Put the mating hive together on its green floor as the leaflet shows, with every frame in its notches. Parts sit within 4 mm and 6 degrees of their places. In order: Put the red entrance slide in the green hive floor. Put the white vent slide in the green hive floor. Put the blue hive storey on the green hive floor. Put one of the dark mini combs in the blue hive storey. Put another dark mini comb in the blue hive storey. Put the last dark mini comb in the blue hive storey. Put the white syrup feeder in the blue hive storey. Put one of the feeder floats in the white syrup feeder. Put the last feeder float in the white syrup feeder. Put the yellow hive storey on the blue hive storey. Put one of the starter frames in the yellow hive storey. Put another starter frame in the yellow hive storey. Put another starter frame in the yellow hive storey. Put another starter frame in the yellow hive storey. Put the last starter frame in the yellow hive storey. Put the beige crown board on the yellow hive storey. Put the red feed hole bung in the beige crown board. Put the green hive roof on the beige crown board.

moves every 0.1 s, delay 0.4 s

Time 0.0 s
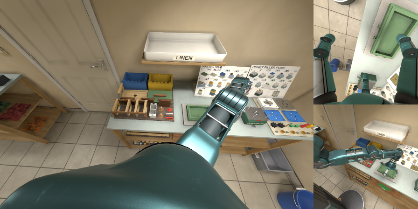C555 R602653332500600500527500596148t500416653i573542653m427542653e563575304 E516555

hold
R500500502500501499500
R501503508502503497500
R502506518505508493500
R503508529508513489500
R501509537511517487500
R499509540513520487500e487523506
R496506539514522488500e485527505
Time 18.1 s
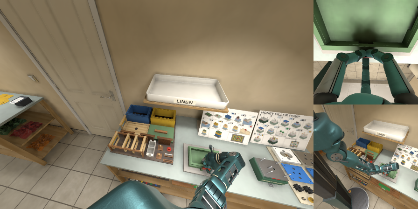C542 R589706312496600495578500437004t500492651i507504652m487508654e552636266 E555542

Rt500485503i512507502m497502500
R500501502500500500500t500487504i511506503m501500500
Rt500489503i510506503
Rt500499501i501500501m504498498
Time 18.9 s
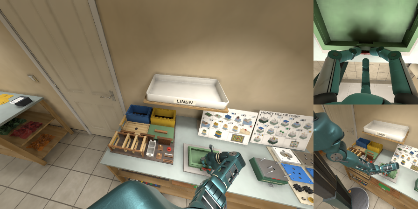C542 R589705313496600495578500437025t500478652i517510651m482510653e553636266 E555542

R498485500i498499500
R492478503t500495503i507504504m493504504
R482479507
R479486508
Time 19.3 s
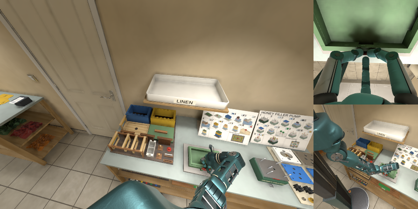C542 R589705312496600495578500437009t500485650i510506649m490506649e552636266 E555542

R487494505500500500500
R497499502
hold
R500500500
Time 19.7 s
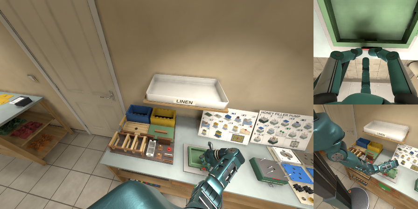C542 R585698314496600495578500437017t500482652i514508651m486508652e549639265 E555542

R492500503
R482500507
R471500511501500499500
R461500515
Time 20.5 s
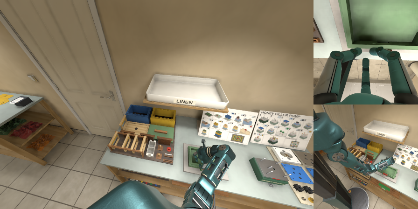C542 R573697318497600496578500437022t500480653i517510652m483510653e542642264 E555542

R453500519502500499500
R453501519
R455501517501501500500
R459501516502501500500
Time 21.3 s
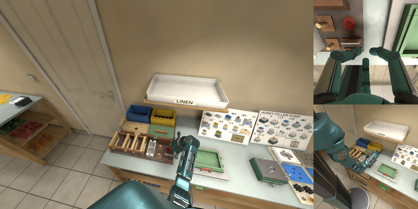C542 R534697334500600498576499435022t500480653i517510652m483510653e523648263 E555542

R499513500
R500505500
hold
hold
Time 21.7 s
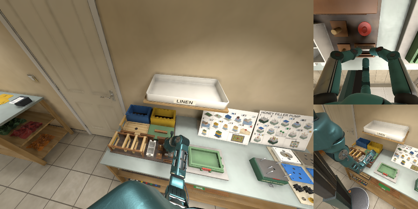C542 R524704338500600499576500435022t500480653i517510652m483510653e519648263 E555542

R499503499
R499507499
R499509499
R500509500
R500509500500501500500
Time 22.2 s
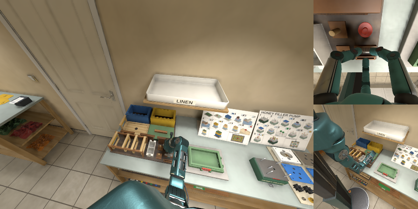C542 R524706338500600500576500435022t500480653i517510652m483510653e519648263 E555542

R500508500
R500505500
hold
hold
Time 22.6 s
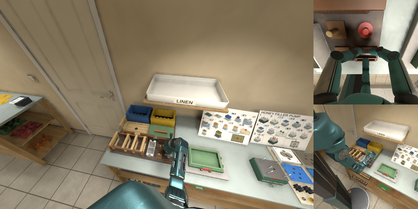C542 R523709338500600500576500435022t500480653i517510652m483510653e519648263 E555542

Rt500504500i498499500m503498500
Rt500506500i496498500m505497500
Rt500506500
Rt500506500i496497500m505497500
Rt500506500i495497500m505497500
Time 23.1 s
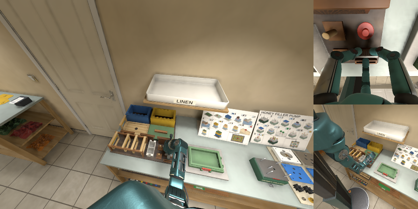C542 R523712338500600500576500435022t500480653i517510652m483510653e519648263 E555542

Rt500506500m505497500
Rt500501499i495497500m501500499
Ri495497500
Rt500499499i494497499
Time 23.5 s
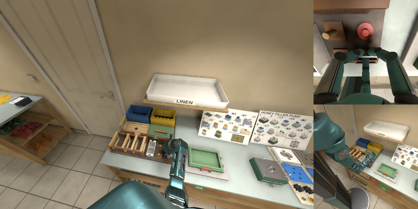C542 R523711338500600500576500435012t500487653i513508653m488507653e519648263 E555542

Rt500503499i497498498m505497498
Rt500506498i494496496m509495496
Rt500508497i492495494m512493494
Ri491495494
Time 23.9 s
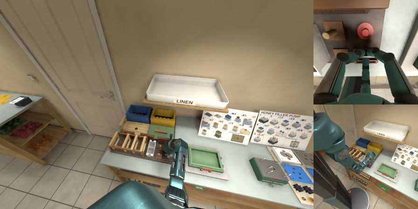C542 R523711338500600500576500435007t500489653i509505654m488507654e519648263 E555542

hold
Ri492496495
hold
hold
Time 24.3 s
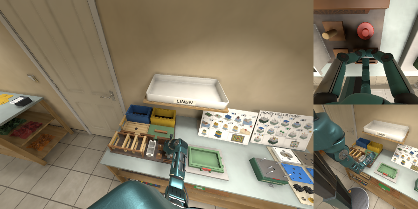C542 R523711338500600500576500435004t500491652i507504653m488507653e519648263 E555542

R500488500
R501476500
R507466499500503500500
R514463498500506500500
R525473496500511500500
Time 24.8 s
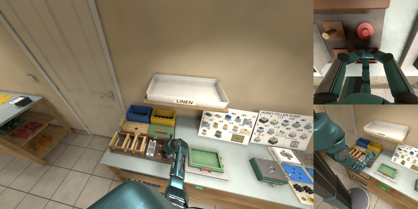C542 R523711338500600500576500435003t500492652i507504652m489507653e519648263 E555542

R534487495500515500500
R540496494500518500500
R542498494500519500500
R543498494500519500500
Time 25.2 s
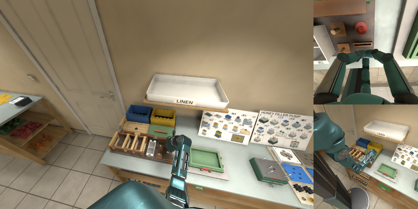C542 R528697337500600501572500430003t500492652i507504652m489507653e520648263 E555542

R543498494500519500500
R543499494499519499500
R543498494499519499500
R543498494500519500500
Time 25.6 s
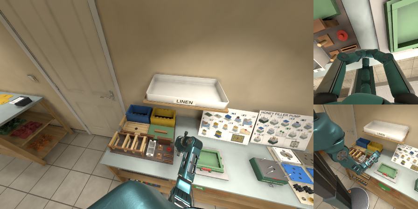C542 R544695335499600501551501414002t500492652i506504652m488507653e524648261 E555542

R543498494500520500500
R543498494500520499500
R542498494500519499500
R543498494500519499500
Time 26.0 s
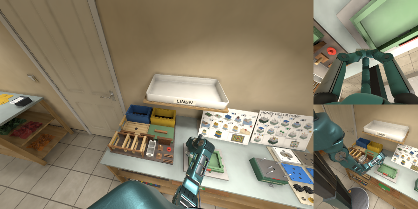C542 R563694332499600500525500403002t500492652i506504652m488507653e529647262 E555542

R543498494500519499500
R543498494500519500500
R542498494500519500500
R543498494500519499500
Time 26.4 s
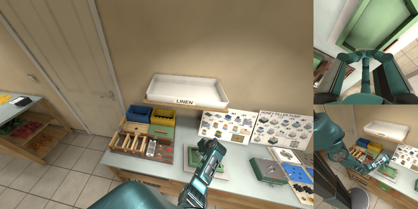C542 R581693330499600500496500400002t500492652i506504652m488507653e536645264 E555542

R543498494500519499500
R542498494500519499500
R540499494500518500500
R535505495500516500500
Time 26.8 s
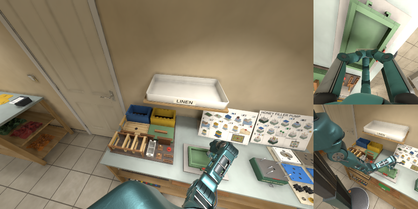C542 R600693328499600500468500405002t500492652i506504652m488507653e545640266 E555542

R528512496500513499500
R517518497500508499500
R507519499
R501513500
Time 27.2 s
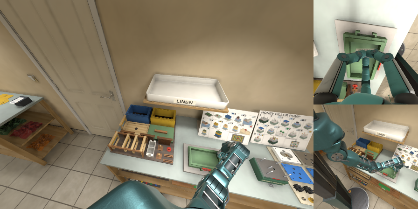C542 R617692325499600500443500418002t500492652i506504652m488507653e555633270 E555542

hold
hold
hold
R503493500
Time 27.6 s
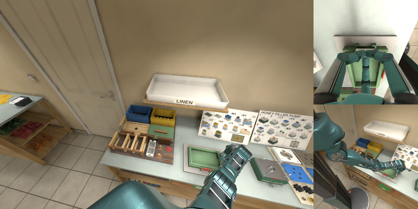C542 R623700324499600500436500424002t500492652i506504652m488507653e561627272 E555542

R507484501
R511475501500499500500
R512473500
R511476500500499500500
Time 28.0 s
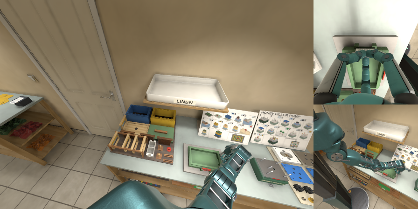C542 R623700324500600500436500423002t500492652i506504652m488507653e561627272 E555542

R508482501
R504491501
hold
R500500500
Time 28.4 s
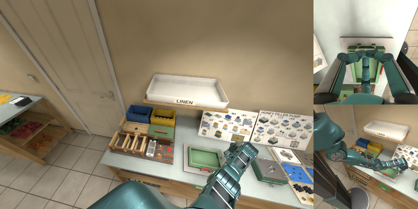C542 R628690325500600501436500423002t500492652i506504652m488507653e563624273 E555542

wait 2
R499505500e500506500
R499513500e500514500
R500521500e500520500
R501523500e500522500
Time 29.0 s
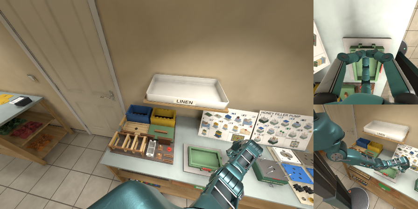C542 R630686325500600500437500422002t500492652i506504652m488507653e565622273 E555542

R500521500e500522500
R500515500e500518500
R500508500e500510500
R500501500
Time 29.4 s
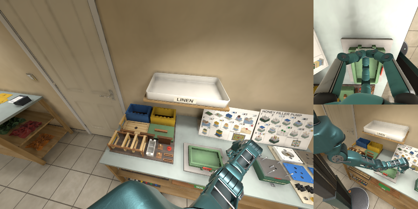C542 R630687325500600500437500422002t500492652i506504652m488507653e565622273 E555542

hold
hold
hold
R495499500500500502500
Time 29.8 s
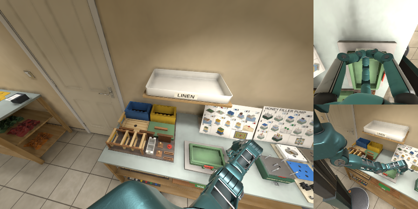C542 R629686325500600500437500422002t500492652i506504652m488507653e565622273 E555542

R490498500501500504500
R487498500502500505500
R487499499502500506500
R491503499
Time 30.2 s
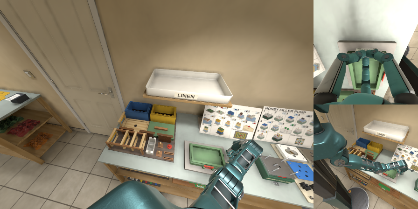C542 R630686325500600500437500422002t500492652i506504652m488507653e565623273 E555542

R496507500500500502500
R499506500
hold
hold
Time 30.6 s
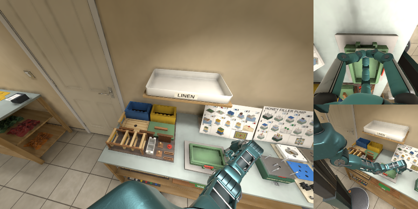C542 R625686325493600502437497422002t500492652i506504652m488507653e564625272 E555542

R500500500
hold
R500501500
R501505500501501500500
R501509500
R500507499
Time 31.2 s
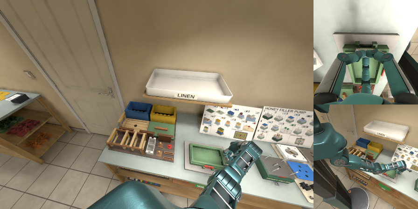C542 R623688325491600502437496422002t500492652i506504652m488507653e564625272 E555542

hold
R500501500
hold
hold
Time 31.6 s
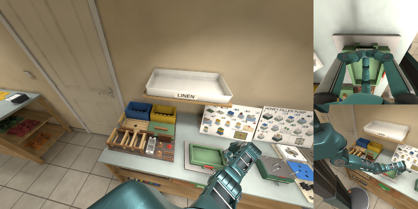C542 R624690325491600503436497423002t500492652i506504652m488507653e564624272 E555542

hold
R500502500
R500504500500499499500
R500506500
R500507500500500500500
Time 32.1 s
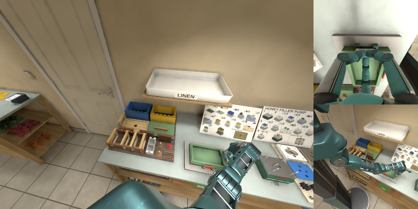C542 R624690325491600503436497423002t500492652i506504652m488507653e564624272 E555542

R500506500
R500504500
hold
hold
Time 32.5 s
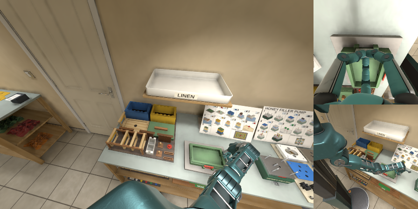C542 R624692325492600503437497422002t500492652i506504652m488507653e564625272 E555542

hold
Rt500504498i495497497m509495495
Rt500497499i501501499m504498497
Rt500491501i508505501m497502499
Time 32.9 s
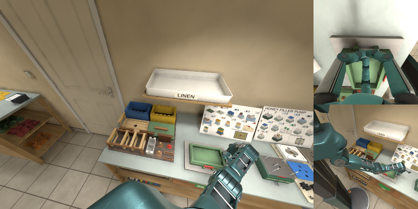C542 R624694325492600503437497423002t500492652i506504652m488507653e564624272 E555542

Rt500489501i510506501m495503499
Rt500489501i511506501m495503499
Rt500495500i506504500m496502500
Ri502501500
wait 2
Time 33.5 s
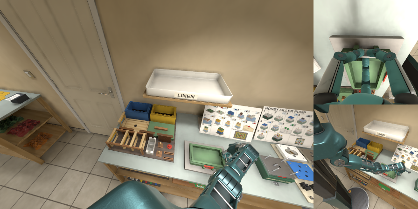C542 R624694325492600503437497423009t500487652i510506652m487507652e564624272 E555542

hold
hold
hold
hold
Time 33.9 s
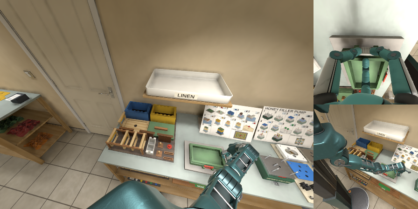C542 R624694325492600503437497423023t500480652i517510652m483510652e564624272 E555542

R499493500
R497486501500499500500
R490482505501497500500
R482482509502494500500
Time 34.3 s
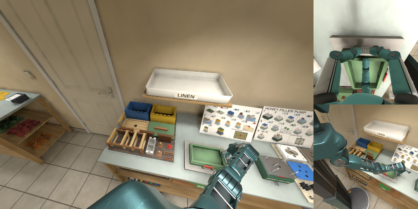C542 R624694325492600503437497423023t500480652i517510652m483510652e564624272 E555542

R471478514504491500500
R464473517505489500500
R461470518505489501500
R463471518504489501500
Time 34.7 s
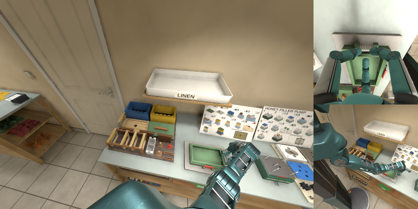C542 R623690325492600503437497422023t500480652i517510652m483510652e562626272 E555542

R471477514503491501500
R480485509502494501500
R490492505501497501500
R497498502501499500500
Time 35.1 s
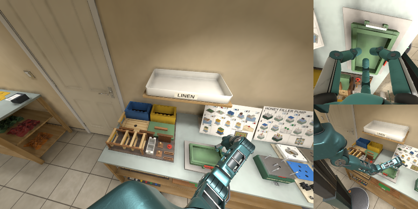C542 R608678332491599509450503413023t500480652i517510652m483510652e554633271 E555542

hold
hold
hold
hold
